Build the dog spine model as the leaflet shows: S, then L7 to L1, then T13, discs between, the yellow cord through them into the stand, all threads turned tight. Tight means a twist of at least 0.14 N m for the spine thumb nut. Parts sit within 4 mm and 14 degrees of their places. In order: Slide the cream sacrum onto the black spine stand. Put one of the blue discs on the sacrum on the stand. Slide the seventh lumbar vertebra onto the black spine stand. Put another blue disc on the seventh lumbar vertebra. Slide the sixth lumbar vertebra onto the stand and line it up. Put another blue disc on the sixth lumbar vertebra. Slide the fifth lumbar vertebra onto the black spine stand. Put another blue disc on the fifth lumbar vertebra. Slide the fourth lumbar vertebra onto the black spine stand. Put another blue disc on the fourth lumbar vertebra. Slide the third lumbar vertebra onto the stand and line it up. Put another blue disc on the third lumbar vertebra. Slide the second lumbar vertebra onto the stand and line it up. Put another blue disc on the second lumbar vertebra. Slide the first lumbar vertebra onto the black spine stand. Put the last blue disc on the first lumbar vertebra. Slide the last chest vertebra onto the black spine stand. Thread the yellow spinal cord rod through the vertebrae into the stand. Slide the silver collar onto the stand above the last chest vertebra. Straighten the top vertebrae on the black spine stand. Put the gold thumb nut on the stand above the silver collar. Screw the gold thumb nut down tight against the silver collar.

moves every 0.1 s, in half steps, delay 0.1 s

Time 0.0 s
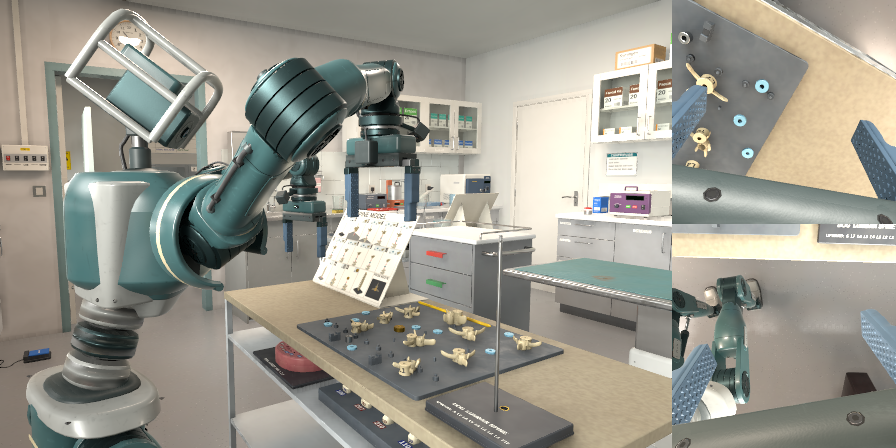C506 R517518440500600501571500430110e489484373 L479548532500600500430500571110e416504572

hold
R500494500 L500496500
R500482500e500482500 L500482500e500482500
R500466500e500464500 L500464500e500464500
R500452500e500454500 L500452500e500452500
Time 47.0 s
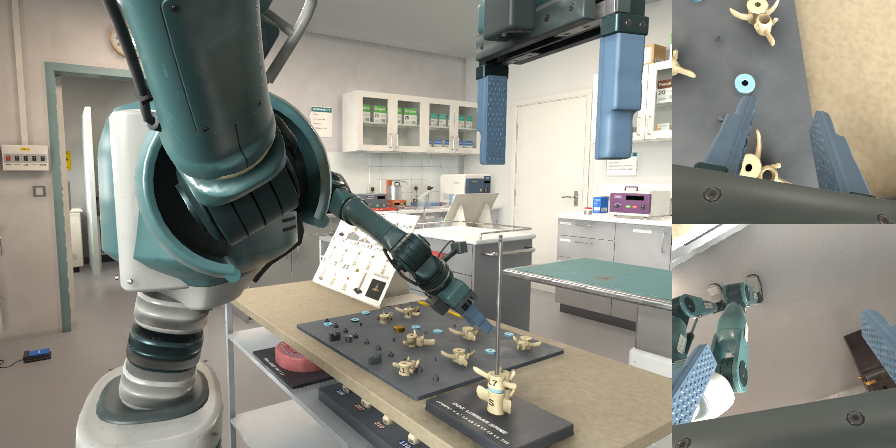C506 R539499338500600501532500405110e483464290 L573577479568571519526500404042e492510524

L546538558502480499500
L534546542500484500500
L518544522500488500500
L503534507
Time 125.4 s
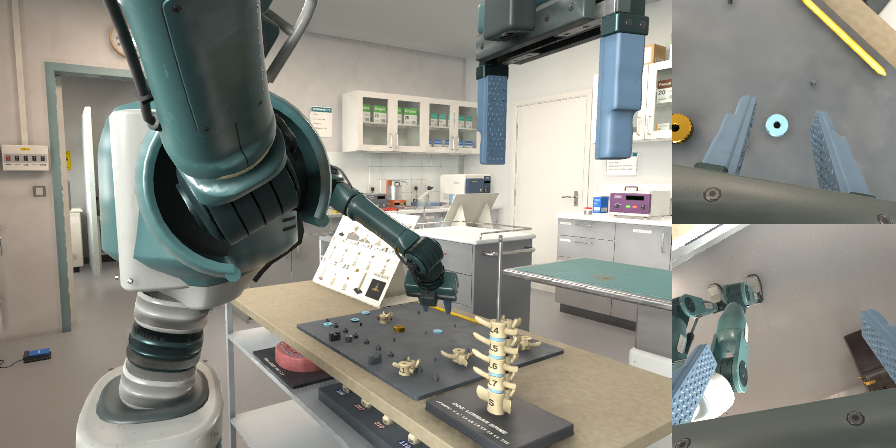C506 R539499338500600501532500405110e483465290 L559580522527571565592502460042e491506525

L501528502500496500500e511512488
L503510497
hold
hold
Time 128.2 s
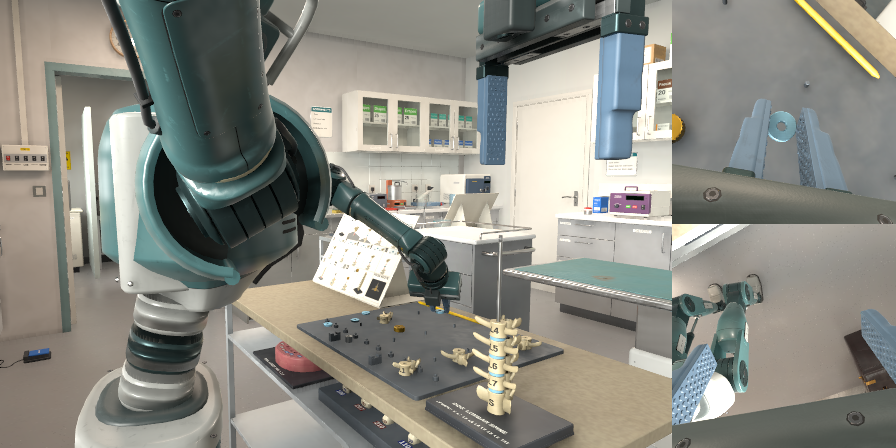C506 R539499338500600501532500405110e483465291 L560578520529570565591501459021e492505525

L502426426500532500500
L503432421500534500500
L502434416500536500500
L504434412500538500500e504458492
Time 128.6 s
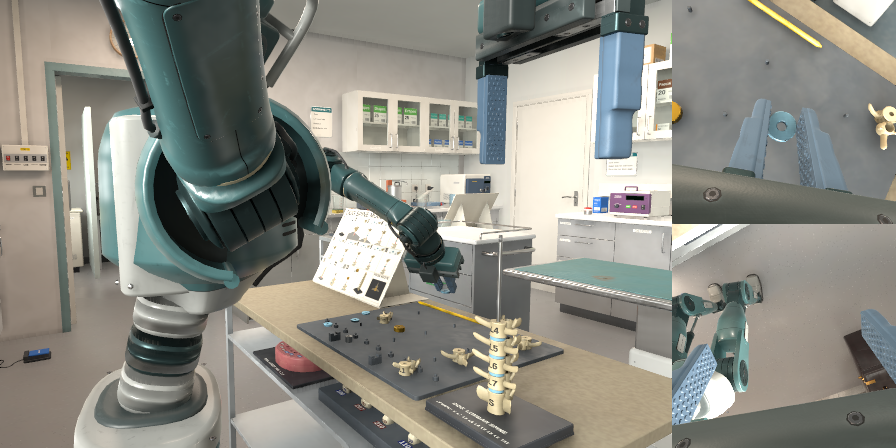C506 R539498338500600501532500405110e483465291 L561564507541570558581501442021e491496526

L503436411500538500500
L503436411500538500500
L502438413500538503500
L502436413498538501500
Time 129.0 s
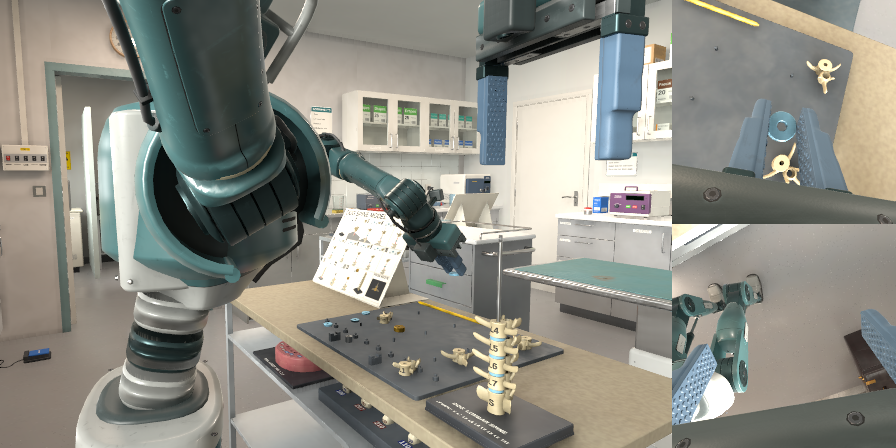C506 R539499338500600501532500405110e483465290 L561549486557570543559501419021e492488524

L502436413500538500500e507460479
L501436412500538500500
L502438413500538500500
L501438412500538500500
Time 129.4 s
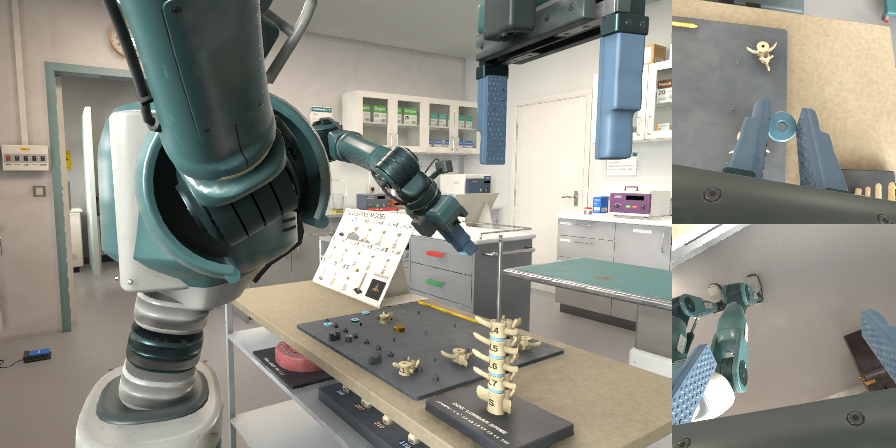C506 R539499338500600501532500405110e483465290 L561535467566571525535501406021e493480520

L500440410500538500500
L497442410500538500500e507468477
L493450408498538501500e509470473
L487458408497538500500
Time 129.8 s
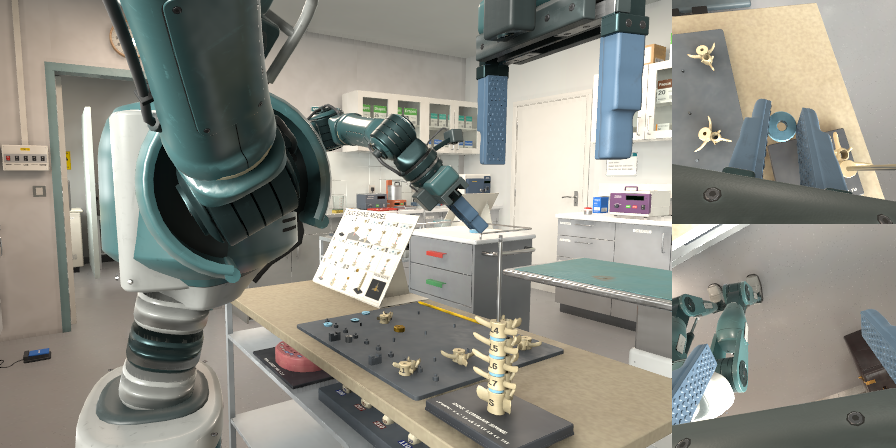C506 R539499338500600501532500405110e483465290 L561523448570571506507502400021e495474515

L479476407499536498500
L472492407500536500500
L474500423500530500500
L480502447500520500500
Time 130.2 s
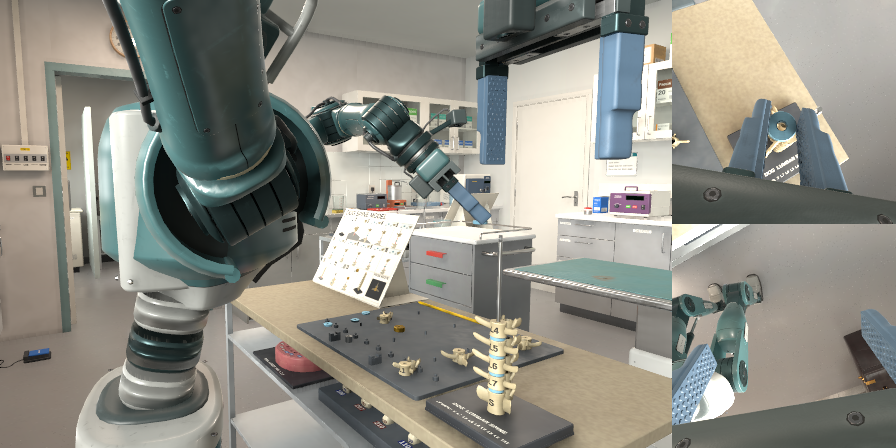C506 R539499338500600501532500405110e483465290 L556518429569571488481501402021e498471509

L489502473500510500500
hold
hold
hold
hold
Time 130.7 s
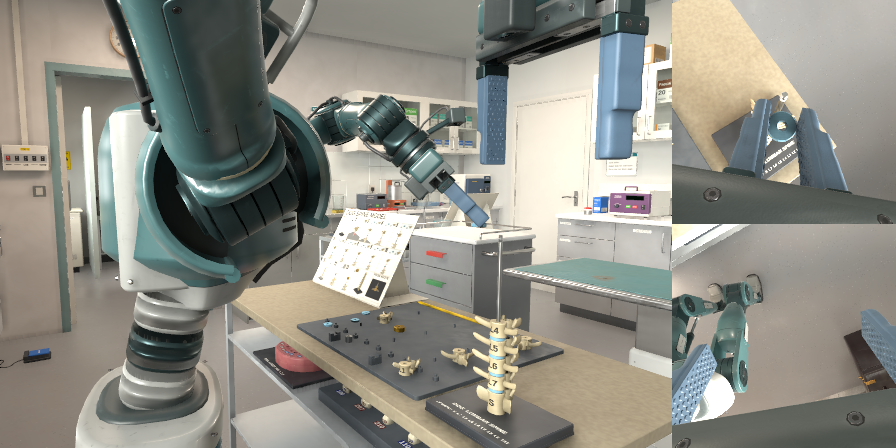C506 R539499338500600501532500405110e483465290 L554519424568571483475501403021e500471506

L519500495
L535502490e510502487
L538506490e512504486
L531508493e510506490
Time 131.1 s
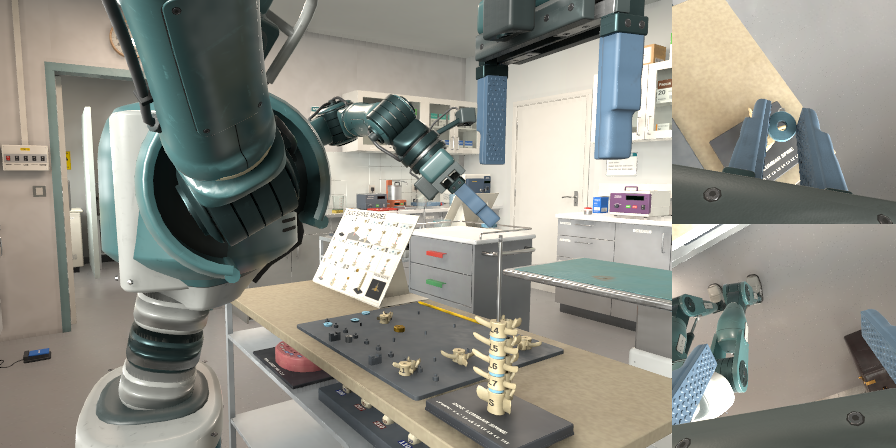C506 R539499338500600501532500405110e483465290 L559519422568571483475501403021e501472505

L517512496e508508494
L506514498e504508499
L500516500e503506500
L500514500
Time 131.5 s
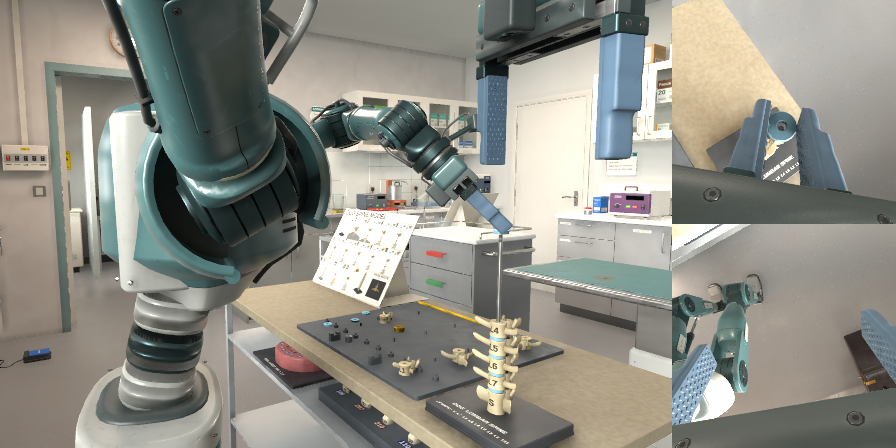C506 R539499338500600501532500405110e483465290 L562522422568571483475501403021e503473503

hold
hold
hold
L500520500
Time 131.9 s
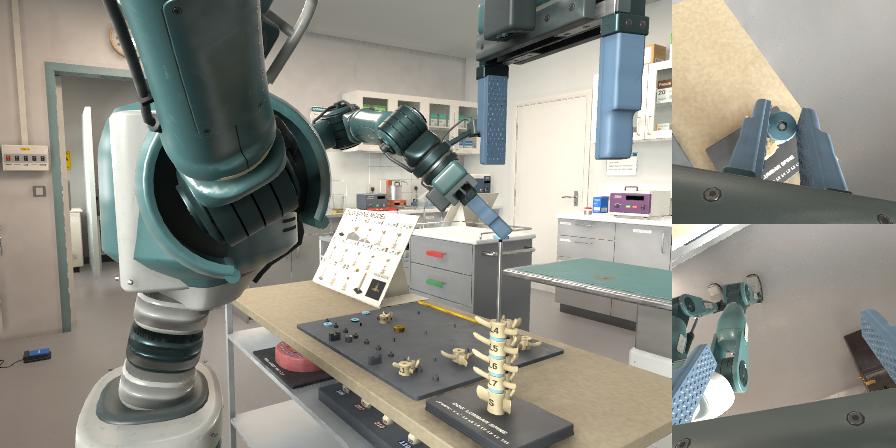C506 R539499338500600501532500405110e483465290 L562523422568571483475501403021e503474503

L500542500
L500566500
L500578500
L499586498500500500497e517546496
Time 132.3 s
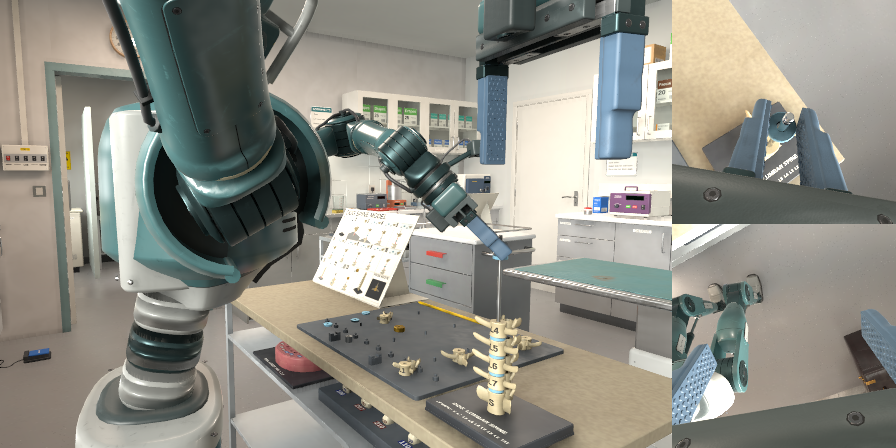C506 R539499338500600501532500405110e483465290 L562531421568571483475501403021e505478503

L499584498499500498497e514544499
L498576501e512542498
L498564501500500500497
L500544500500500500497
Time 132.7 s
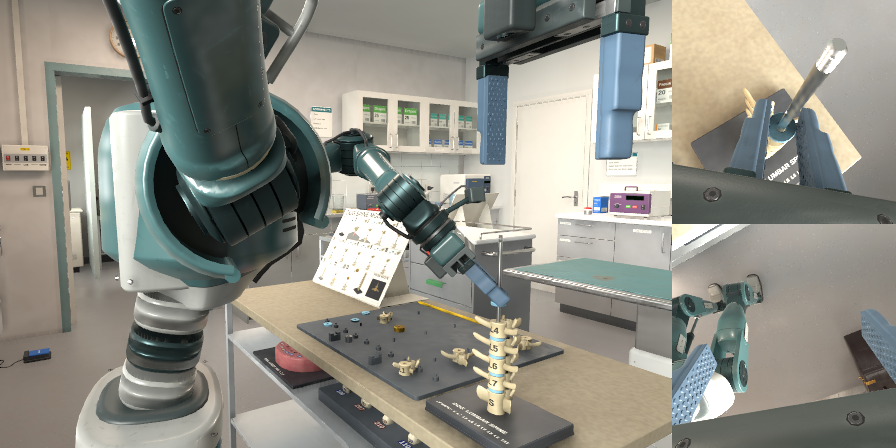C506 R539499338500600501532500405110e483465290 L562550421569570483475501403021e509488502

L500526500500500500497
L500512500
L500504500500500500497
hold
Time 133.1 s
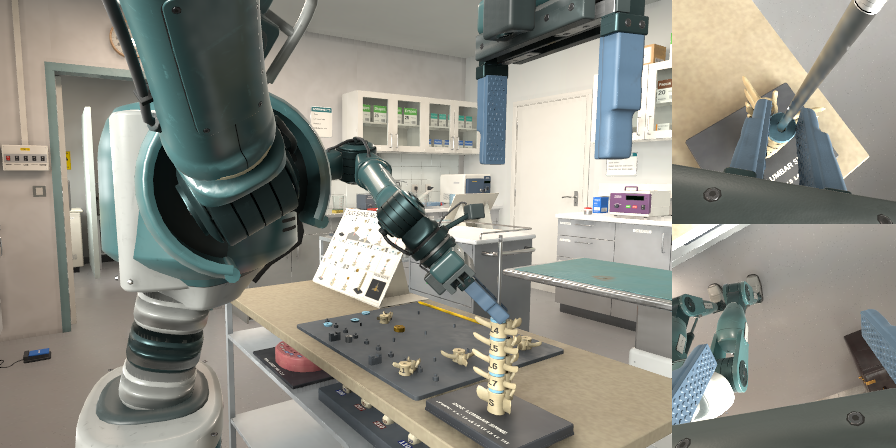C506 R539498338500600501532500405110e483465290 L562555421569570482475501403020e510493501

hold
L500502500500500503512
hold
hold
hold
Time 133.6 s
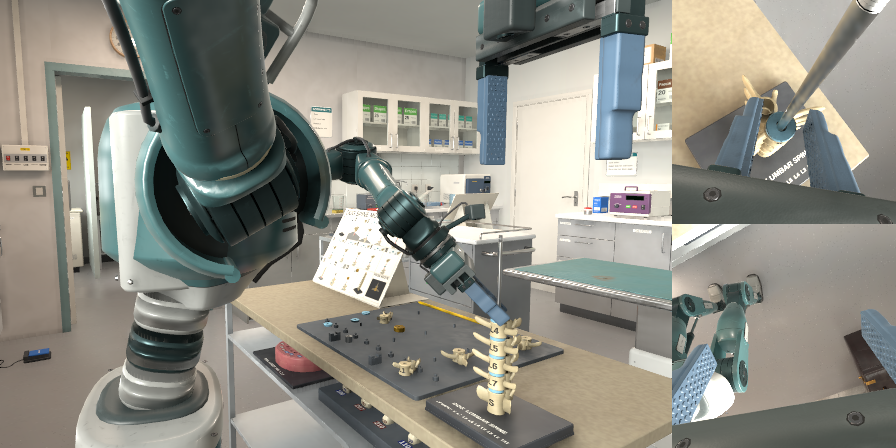C506 R539499338500600501532500405110e483465290 L561555421568571482475501403032e510493501

L490492503
L473476508
L455466521500504500510
L443466541500512500500e458470559
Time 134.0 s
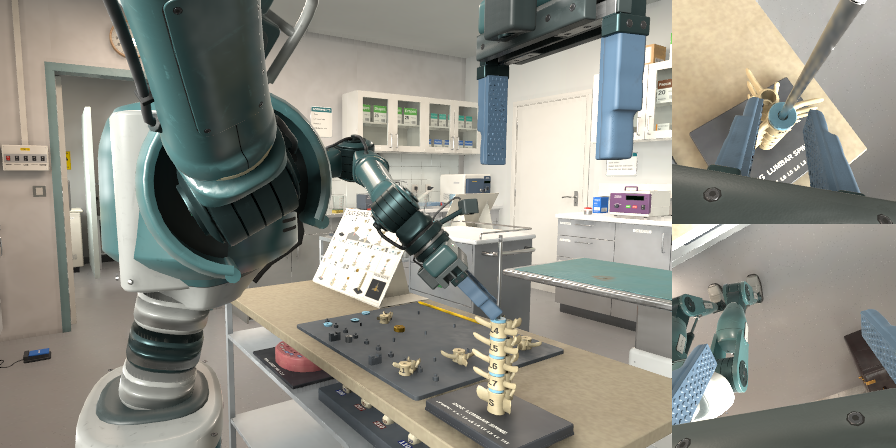C506 R539499338500600501532501405110e483465290 L558552422568571482474500403032e509491503

L443484563500522500500e435478585
L454508580500530500500e415494602
L470526588500536500500e402508602
L490536590500538500500e403504583
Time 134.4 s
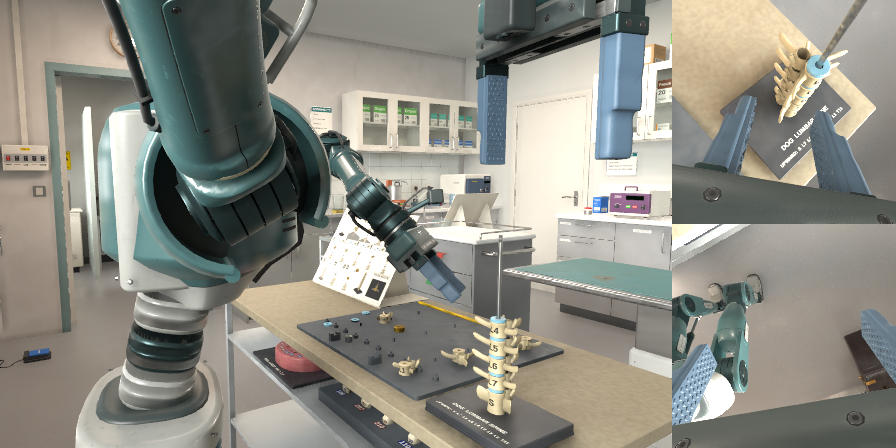C506 R539499338500600501532501405110e483465290 L548549434565571473461500408042e496487519

L509544588501540502500
L525548582501540502500
L528540564498532501500e493436485
L522524544499520498500e513432469
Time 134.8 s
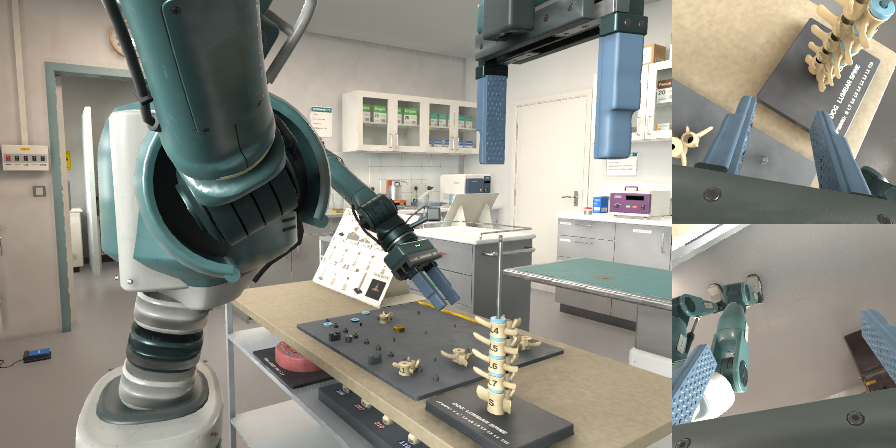C506 R539498338500600501532501405110e483465290 L549560454552572454434500425042e480485532

L521512529502510496500e512466480
L516512523502508499500e494524512
L509514521501510502500e479564535
L506514521500512500500e475568536
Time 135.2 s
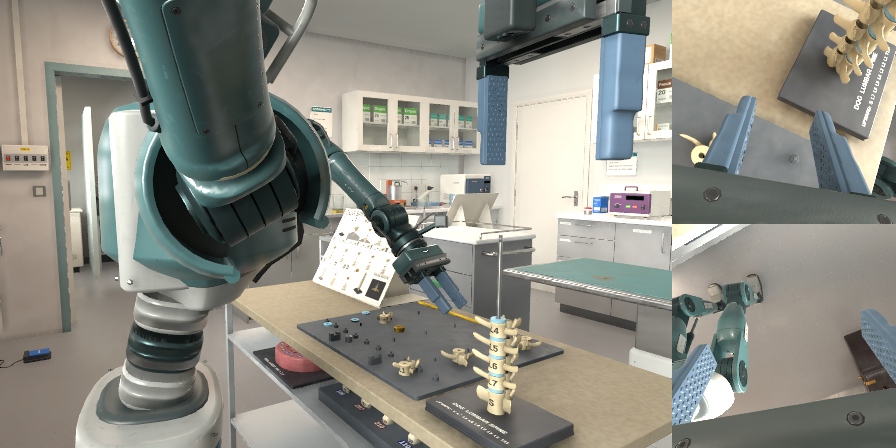C506 R539499338500600501532501405110e483465290 L553563461549571450428500431042e481479529

L506514521500510500500
L508514519500510500500
L515522529500514500500
L525538547500524500500
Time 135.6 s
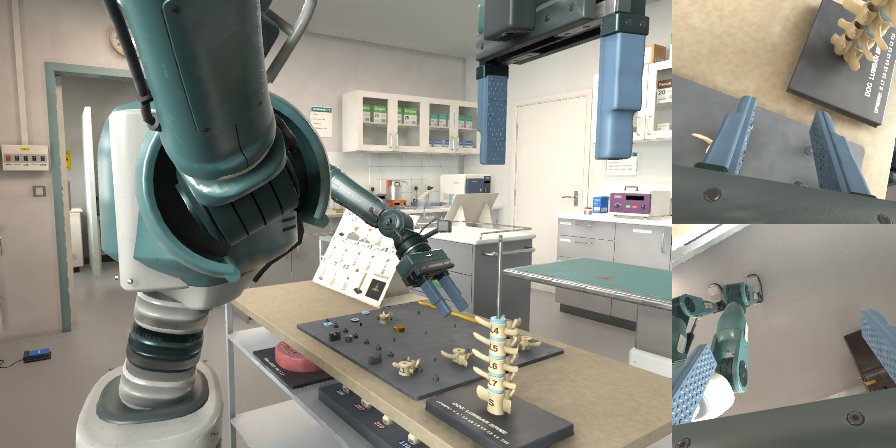C506 R539499338500600501532501405110e483465290 L555566464545571446423500436042e477492535

L527552556500528500500
L524560552500528500500
L517562537502526499500
L508556519500518497500
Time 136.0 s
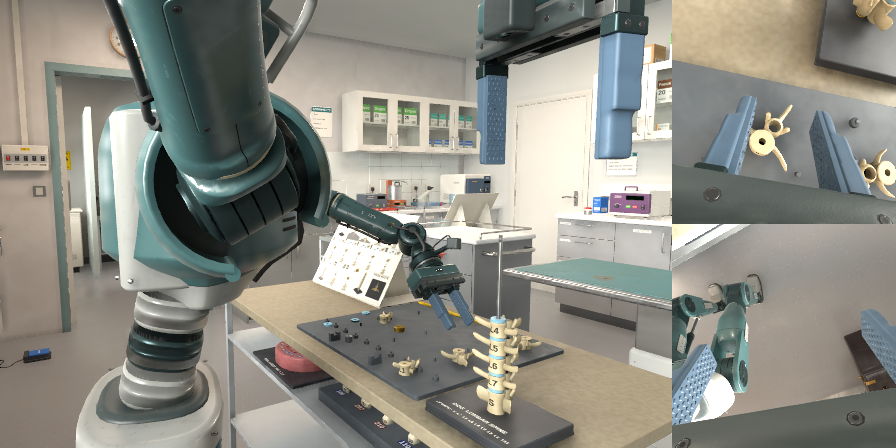C506 R539499338500600501532500405110e483465290 L560577475532571438412499453042e477509535

L503542507500510497500
L501520502500504500500
hold
hold
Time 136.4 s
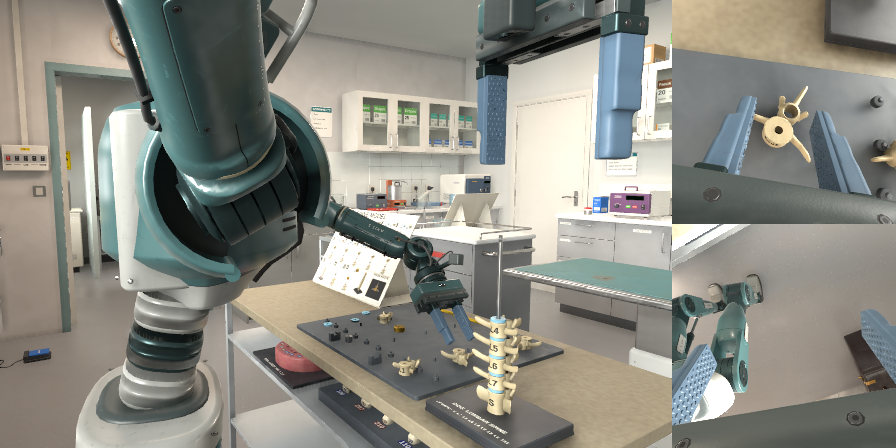C506 R539499338500600501532500405110e483465290 L561584477528571435409499459042e479516533

hold
L500514500502500499497
L500526500
L500528500500502500497
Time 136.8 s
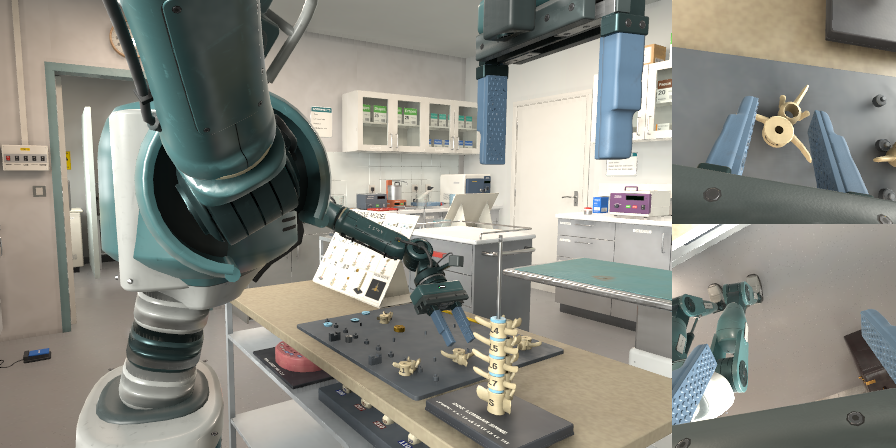C506 R539499338500600501532500405110e483465290 L561585477528571436409500459040e479516533

L501520502
L500510500500500500497
hold
L500500500
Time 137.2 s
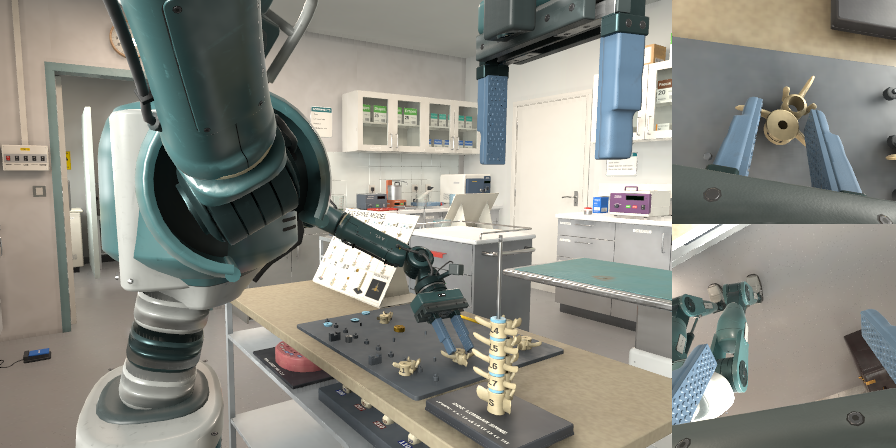C506 R539499338500600501532500405110e483465290 L561590477528571435408500460034e480519532

L500500500500500500497
hold
L500500500500500500497
hold
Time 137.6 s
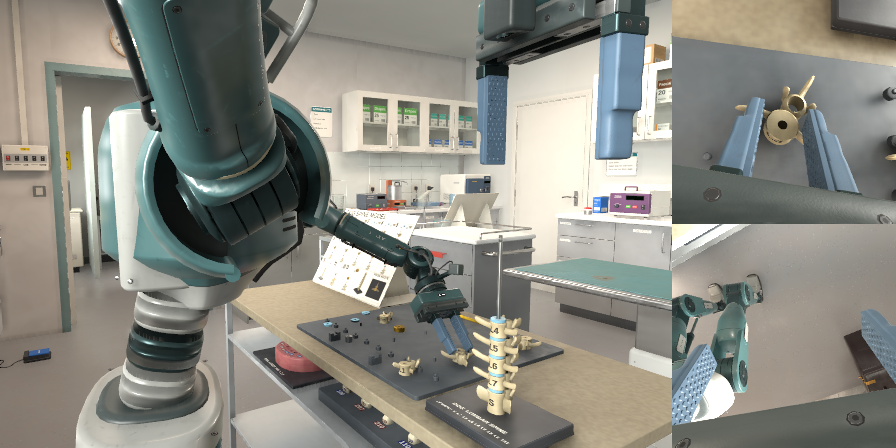C506 R539499338500600501532500405110e483465290 L561590477528571435408500460028e480519532

L500500500500500500497
hold
L500500500500500500497
hold
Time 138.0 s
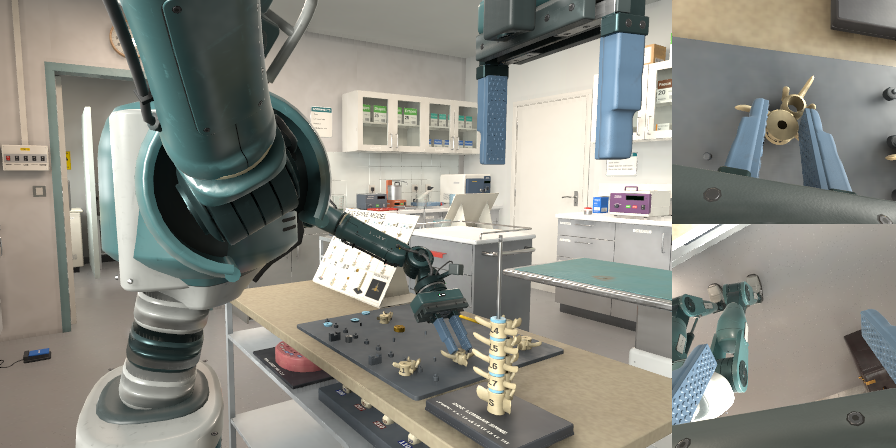C506 R539499338500600501532500405110e483465290 L561589477528571435408500460022e480519532

L500500500500500500497
hold
L500498500500500500497
L500478500
L502452499500498500497
L501428492500496500500
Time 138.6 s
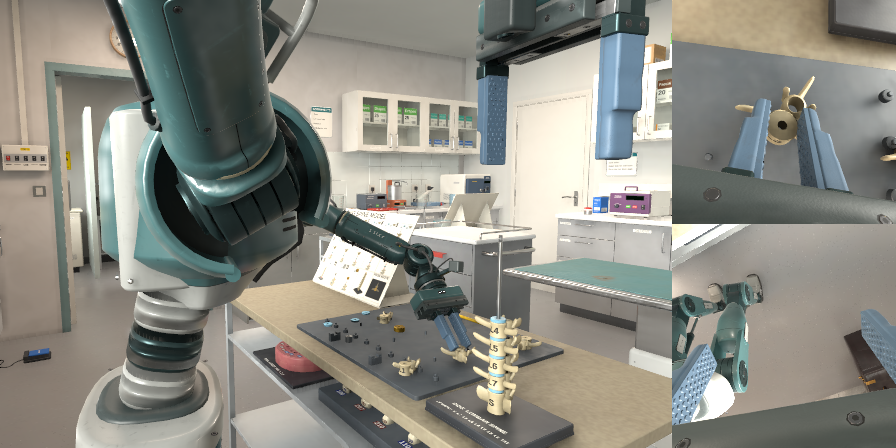C506 R539499338500600501532500405110e483465290 L561586477528571435408500460022e479518532

L499416486500492500500
L500410474500488500500
L501410466500482500500
L501408456500478500500
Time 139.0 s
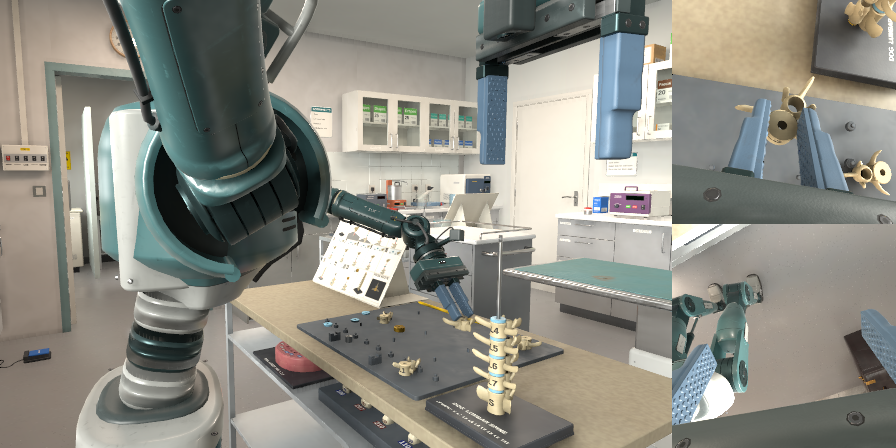C506 R539499338500600501532500405110e483465290 L561571474532571437411500454022e477508535

L501410453500476500500e499420498
L501410450498474501500
L502410448498474501500
L500408446498472501500
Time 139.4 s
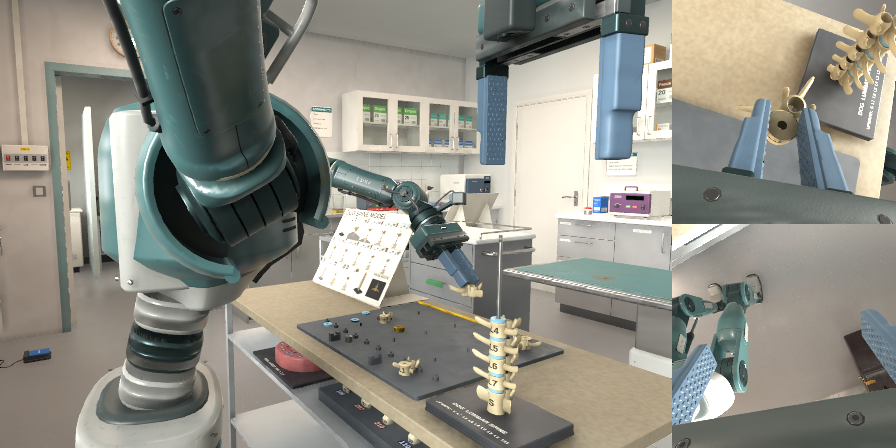C506 R539499338500600501532500405110e483465290 L561550463544571445422500438022e477492535

L500408446500470500500
L499410444500470500500
L498412443498472501500e505398442
L495416440498470501500e503402433
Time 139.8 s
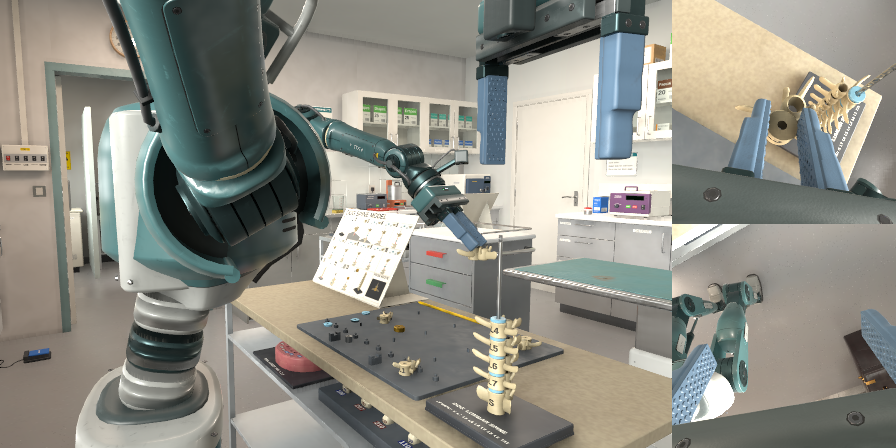C506 R539499338500600501532500405110e483465290 L561533453554571455435501424022e479472527

L493422434500468500500
L483438424500468500500
L474458416498468501500
L467480411498470501500
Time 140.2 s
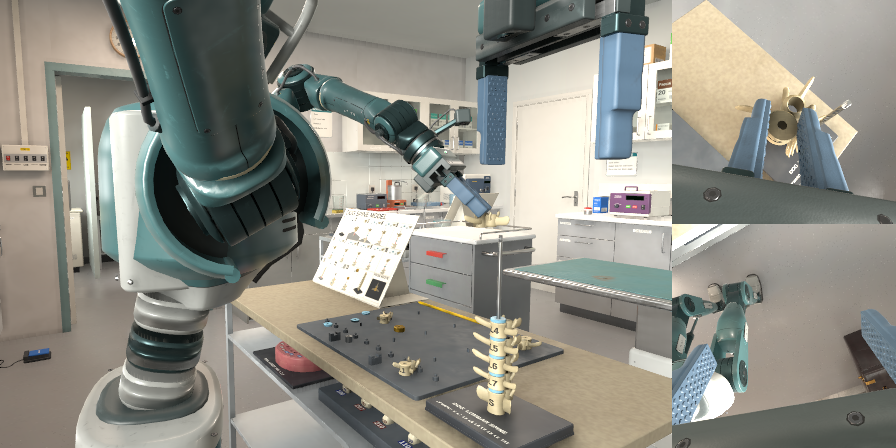C506 R539499338500600501532500405110e483465290 L559516437563571470456501410022e480452512

L465496415500474500500
L469502430500478500500
L477502452497484500500e506476437
L488500476e499488467
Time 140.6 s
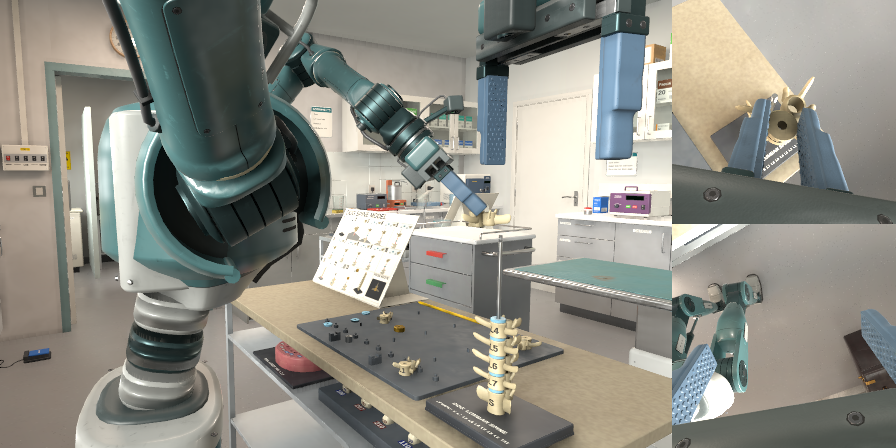C506 R539499338500600501532500405110e483465290 L552515421568571482473502404022e483442492

Le500496490
hold
hold
L515502503
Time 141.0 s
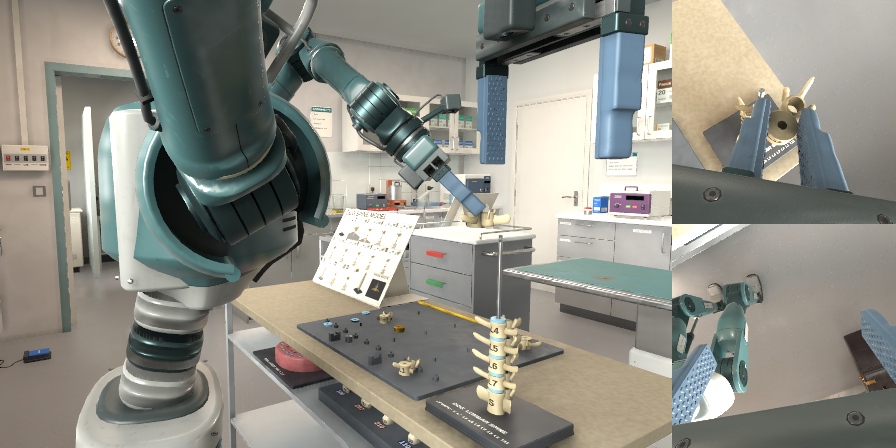C506 R539499338500600501532500405110e483465290 L551514420568571482474501403022e482440488

L532500508
L542502510500498500500
L542502510
L532506508
